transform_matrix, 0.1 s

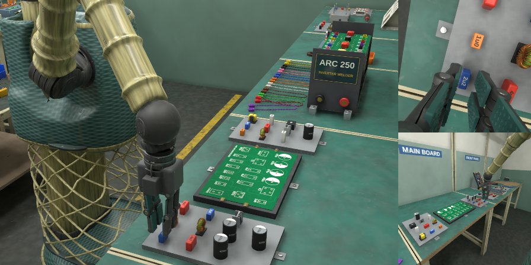R 687 -541 50, 0 -1 -100, 99 13 0, 21. Base. Camera 1155 -1192 639, -45 78 -43, 87 50 0
matrix: -0.131 0.991 0.000 0.687 0.991 0.131 -0.005 -0.541 -0.005 -0.001 -1.000 0.050; gripper: 0.021
base: 0.000 0.000 0.000

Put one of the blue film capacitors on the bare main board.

matrix: -0.131 0.991 0.000 0.686 0.991 0.131 -0.005 -0.540 -0.005 -0.001 -1.000 0.036
